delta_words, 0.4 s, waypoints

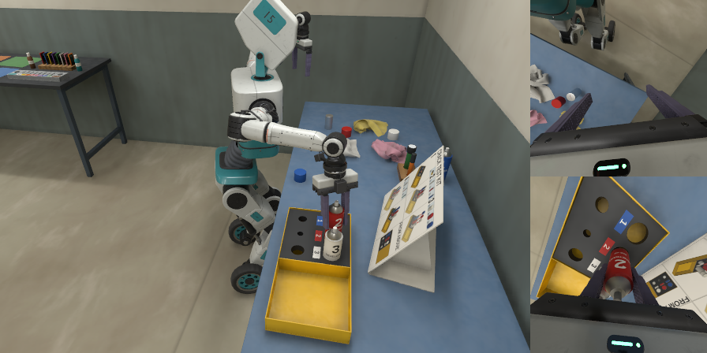R 210 766 849, 6 98 -20, 96 0 29, 52. L 183 631 1915, 0 100 0, -42 0 91, 128. Base. Camera 888, -1 57 82, 100 1 0

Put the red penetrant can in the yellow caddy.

R down 9 near 1 tipaway 0 close 10 L near 1 B500500500
